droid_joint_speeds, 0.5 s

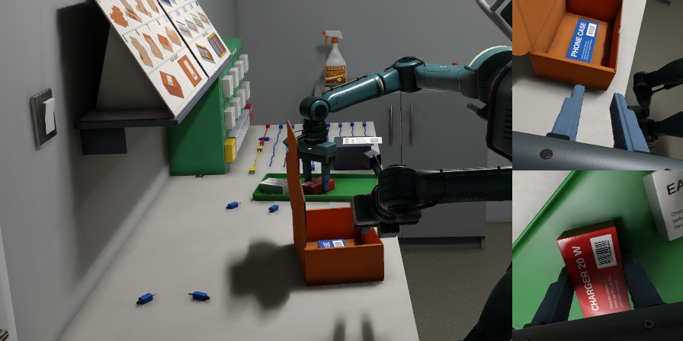R joints 85 69 -97 89 89 -79 -19, 464 -428 24, 0 0 -100, 64 -77 0, 49. L joints 87 66 -90 83 143 -76 -84, 480 268 155, -3 -81 -59, -100 4 -1, 29. Torso joints 377. Base. Camera 823 1620 667, -9 -96 -28, -99 11 -6

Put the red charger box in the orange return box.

[0.23, -0.09, 0.18, 0.17, 0.07, -0.40, 0.42, 0.58, 0.00, 0.00, 0.00, 0.00, 0.00, 0.00, 0.00, 0.73, 0.000, 0.000, 0.000, 0.000]
